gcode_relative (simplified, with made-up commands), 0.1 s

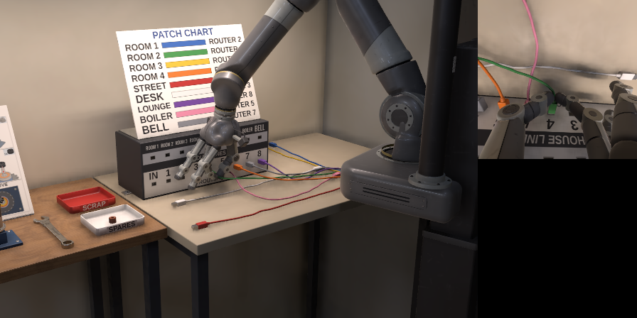R 576 119 50, 20 -1 -98, 21 98 3, 0, tips 0 -18 175, 30 103 173, 0 4 177, -30 107 171. Base. Camera -508 1373 604, 60 -75 -29, -78 -62 0

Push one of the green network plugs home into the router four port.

G91 G1 X3.3 Y-0.8 Z0.3 A0.0 B0.0 C0.0 S0.5
M100 (ring) 0.0 2.7 -1.7
